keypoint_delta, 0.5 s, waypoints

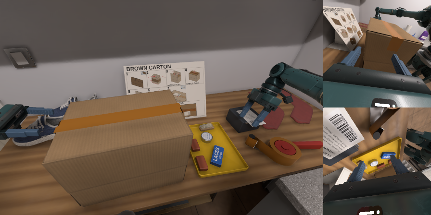R 367 420 460, -40 88 -26, 10 -24 -97, 73. L -378 323 342, 98 16 15, 15 -1 -99, 88. Base. Head -12 38. Camera 552, 0 62 79, 100 0 0

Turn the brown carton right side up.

R406516468387402514409417494 L511536432504511521486507518 B500500500 E501500
